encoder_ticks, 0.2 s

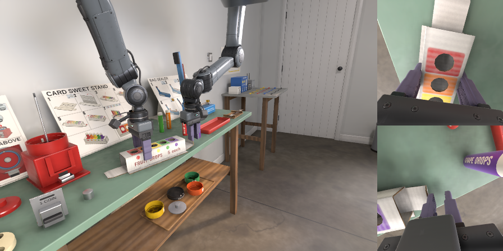R joints 2 8 -71 83 1 -82 105, 197 36 886, 5 -12 -99, -57 -82 7, 20. L joints 59 35 -121 89 -40 -24 14, 332 226 888, 0 0 -100, 82 -58 0, 62. Torso joints 702. Base. Camera -29 788 1176, 30 -91 -29, -95 -29 -6
2074,2134,1245,2995,2054,1110,3240,20,2720,2451,674,3055,1599,1776,2209,62,702,0,0,2048

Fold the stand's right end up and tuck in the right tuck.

2079,2123,1250,3001,2053,1092,3236,20,2717,2448,673,3049,1599,1778,2209,53,701,0,0,2048
